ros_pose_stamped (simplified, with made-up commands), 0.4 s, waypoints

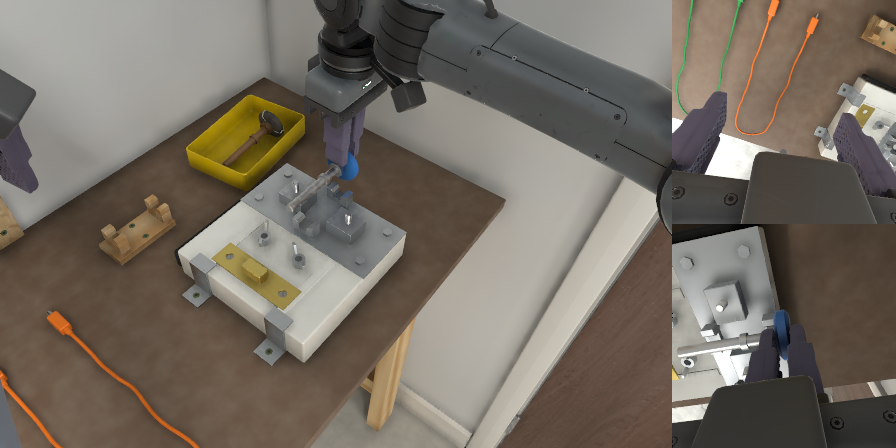R 492 -287 966, 4 0 -100, 0 -100 0, 12. L 548 89 1122, 10 2 -100, 21 -98 0, 94. Camera 188 128 1412, 39 -53 -75, -79 -62 2
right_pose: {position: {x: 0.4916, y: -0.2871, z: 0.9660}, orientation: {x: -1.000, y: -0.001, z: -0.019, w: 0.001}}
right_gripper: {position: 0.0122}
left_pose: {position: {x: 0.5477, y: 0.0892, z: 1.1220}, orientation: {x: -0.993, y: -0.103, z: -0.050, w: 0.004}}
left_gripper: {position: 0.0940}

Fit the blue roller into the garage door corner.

right_pose: {position: {x: 0.4830, y: -0.2942, z: 0.9554}, orientation: {x: -1.000, y: -0.002, z: -0.003, w: -0.001}}
right_gripper: {position: 0.0002}
left_pose: {position: {x: 0.5482, y: 0.0894, z: 1.1222}, orientation: {x: -0.993, y: -0.103, z: -0.050, w: 0.004}}
